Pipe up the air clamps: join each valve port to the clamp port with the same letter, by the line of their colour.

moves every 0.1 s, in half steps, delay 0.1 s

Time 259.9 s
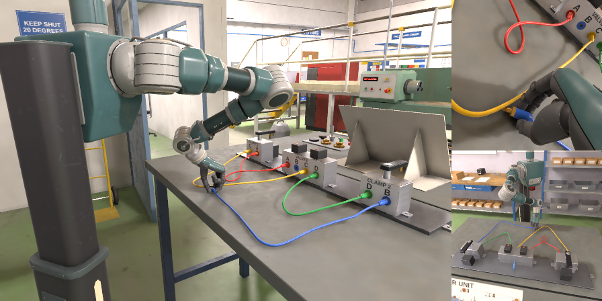C515 R487599493501600498587500549008t512535624i523557625m506558625r491541564l479539558e531508462

Rr499500497l501501498
R499504498t505525490l501500498
R499504498r500500497l500500498
R501504496l500500498
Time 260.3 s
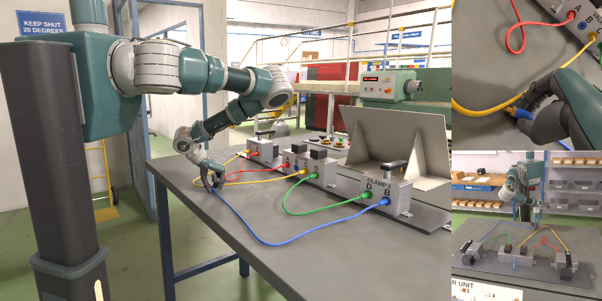C515 R487599493500600498587501549007t512536624i523557625m506558625r490541561l479539555e531508461

R509498482r500501497l500500498
R518490468502502501500
R524468465504510501500r500501498l500501498
R527448472508520502500t504517494i499491497m500492496r500501498
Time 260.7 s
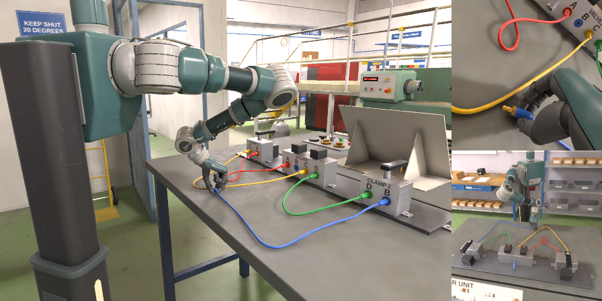C515 R491596489500600499588501547007t512536624i523557625m506558625r490541557l479540552e535507456

R527440485510528503500i499492497
R529444492509530505500r500501499l500501499
R532454503510532503500r500501499e518474468
R533466507512536503500e513478475
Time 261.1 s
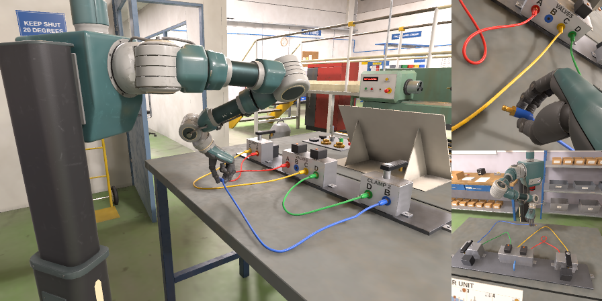C515 R496586487497600506595501531007t513536624i524558625m506559625r490542556l478541551e539502450

R534474514512538501500e510490480
R535478514510538501500
R535480514510536501500
R535478516512536501500
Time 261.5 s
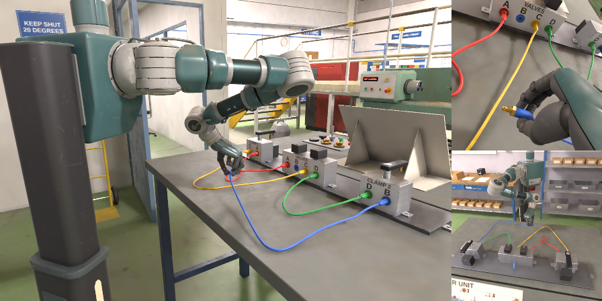C515 R504581490499599514600500505007t513536624i524557625m506559625r490543556l478541551e541500445

R535480516513538499500
R537480517511538497500
R544482521509538496500
R551482525509538498500
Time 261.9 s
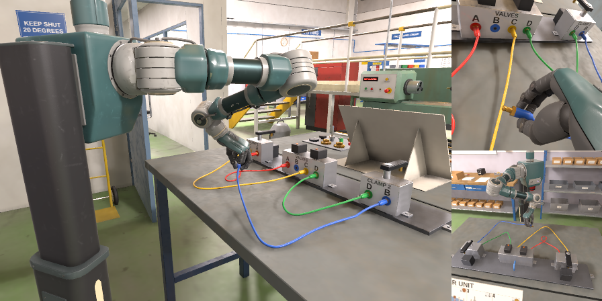C515 R512577494505597522598500478007t513536624i524557625m506559625r490543556l478541551e542499443

R562484530509538498500
R572486533509538498500
R581490538507538498500
R584492541505538497500
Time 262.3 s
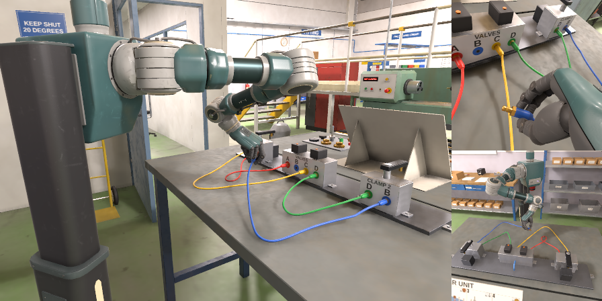C515 R526574500513596526588501452007t513536624i524557625m506559625r490543556l478541551e543498441

R576496538505538497500
R565502533505538497500e492498523
R552508523505538495500t503518494i498491497m500491496
R537512515505538495500t503517494
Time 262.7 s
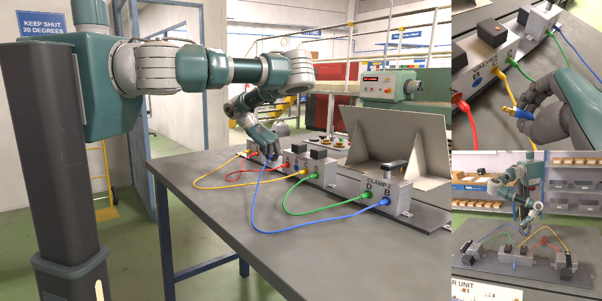C515 R544574508523594524569502428007t512536624i524557625m506559625r490543556l478541551e541498446

R524520505503538497500i498492497
R516526501503538497500t504517494
R520540504503534497500
R526552512504528499500
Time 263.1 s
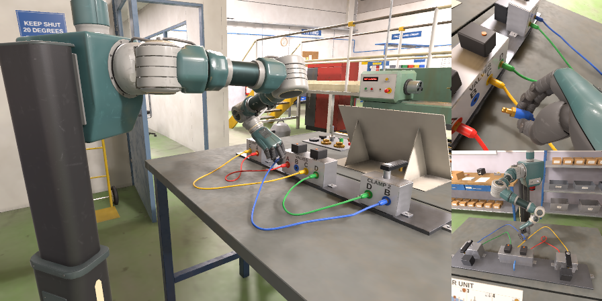C515 R549579509530593520551502414007t512536624i523557625m507559625r490543556l478541551e539501450

R527554514502516501500
R523544513501506502500t505520493i499491497m498490496
R513522506t505522491i498490496m498489495
R502506501t505517494i499492497m499491496l500501500
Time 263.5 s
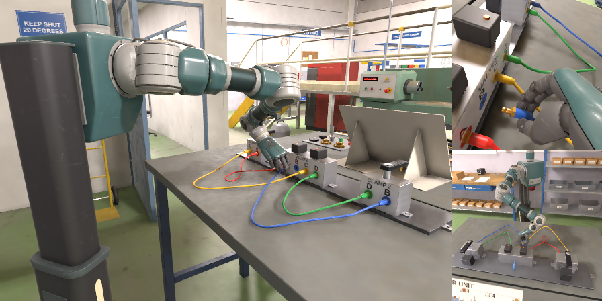C515 R555589512532593518541503409007t512536624i523557625m506559625r490543556l478541551e536508455

hold
hold
R515500504i498492497
R530504511
